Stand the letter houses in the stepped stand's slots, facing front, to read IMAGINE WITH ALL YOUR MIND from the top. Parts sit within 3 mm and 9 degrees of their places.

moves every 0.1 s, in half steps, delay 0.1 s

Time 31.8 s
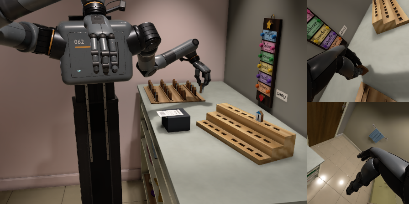C518 R465542459501600500529500404096t517487622i529606623m506607625r482607621e371517476 L567615685500600501427500568007t517464623i525440624m506442625r487459559e489580644

L510474386498590499500r500499499
L512476380498590499500e520484510
L513478374499588502500e519474516
L511482371499584502500r500499499e523470518
L512486370497578501500e531472514
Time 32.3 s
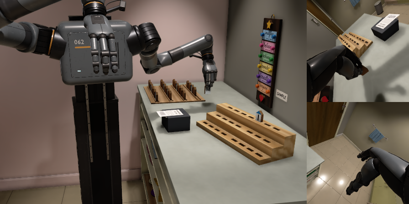C518 R465542459501600500529500404096t517487622i529606623m506607625r482607621e371517476 L570609654501600501499499600007t517464623i525440624m506442625r487458557e494575647

L512488370497574501500e538470513
L512490370499568502500e548480504
L512494370499562502500e557474503
L512498370498556499500e562480496
L511500371498552499500e568488486
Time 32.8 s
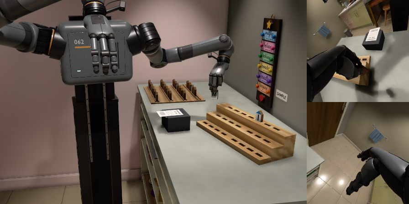C518 R465542459501600500529500404096t517487622i529606623m506607625r482607621e371517476 L574606619500600501559500581007t517464623i525440624m506442625r486457557e507568649

L510504369498546499500e576478482
L511508371499540502500e581480474
L511512373499534502500e580496460
L513516374498528499500e581486457
L511524373501522496500e578478453
